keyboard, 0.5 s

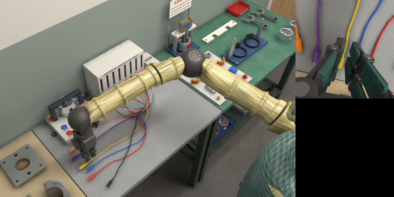R -239 1117 683, -1 100 -1, 68 0 -74, 13. Camera 1174, 0 75 66, 100 0 0

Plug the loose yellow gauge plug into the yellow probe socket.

> d3 f26 s2 e1
